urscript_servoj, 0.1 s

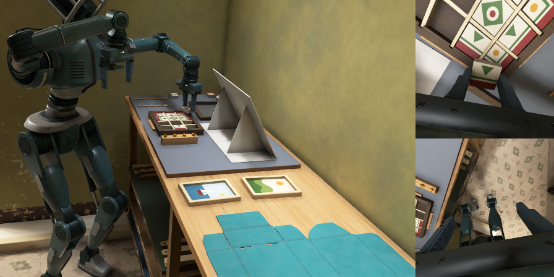R joints 117 35 -86 102 -64 103 -109, 398 -124 1176, 0 0 -100, 0 -100 0, 110. L joints 62 90 -69 118 -93 84 -78, 341 421 943, 0 1 -100, -96 27 0, 47. Torso joints 410. Base. Camera 1409 -1195 1590, -47 80 -38, 84 53 8
servoj([2.0396, 0.6182, -1.5083, 1.7870, -1.1164, 1.8025, -1.9042]) # right
rq_move(0) # right
servoj([1.0839, 1.5795, -1.2028, 2.0564, -1.6311, 1.4677, -1.3634]) # left
rq_move(146) # left
set_torso([0.410])
set_base([0.000, 0.000, 0.0000])

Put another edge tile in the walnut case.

servoj([1.0992, 1.4111, -1.1743, 2.0371, -1.6680, 1.5373, -1.4358]) # left
rq_move(168) # left
set_base([0.000, 0.000, 0.0001])
